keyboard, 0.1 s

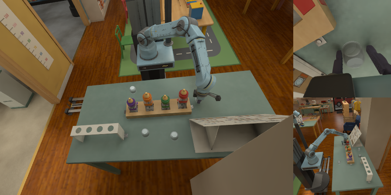R 225 789 478, 0 100 0, 25 0 97, 55. Base. Camera 806, -11 82 56, 99 13 0

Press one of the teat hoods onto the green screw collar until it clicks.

-
